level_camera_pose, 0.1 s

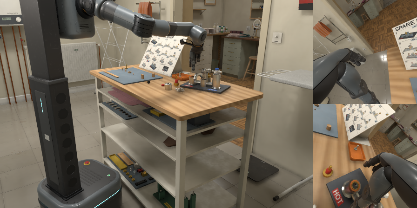R 214 314 1538, -1 100 -1, 9 1 100, 68, tips 17 -12 122, 29 102 125, 6 43 77, -13 40 66. L -316 70 2123, 0 100 0, -46 0 -89, 96, tips 17 13 122, 29 -106 123, 6 -107 125, -18 -107 121. Base. Camera 1288, 0 34 94, 100 1 0
R554578634499600499509501600068t500500500i500500500m500500500r500500500 L421518781500600500454500411096t500500500i500500500m500500500r500500500 B500500500

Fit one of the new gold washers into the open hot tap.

R554578634499600499509501600069t500502501i500502500m500501499r500500499
